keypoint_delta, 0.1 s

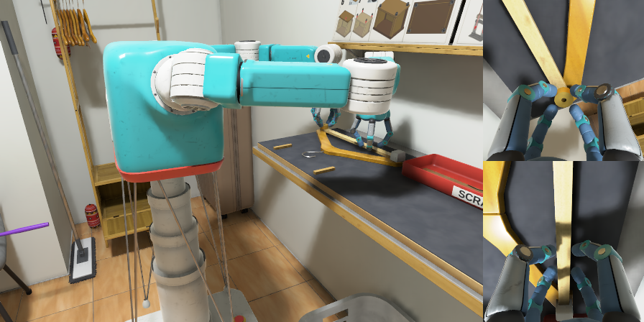R 346 320 904, 1 100 3, 93 0 -38, 33, tips 0 -22 123, 24 0 123, 0 24 122, -21 0 123. L 263 308 1099, -1 100 0, -72 -1 -69, 28, tips 0 21 122, 21 0 122, 0 -21 123, -21 0 123. Base. Camera 366, -2 37 93, 100 5 0

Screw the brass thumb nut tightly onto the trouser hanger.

R492470496473499512529499488t500483500i515500500m500515500r484500500 L492470497478499480523499522t500516501i517500501m500483500r483500500
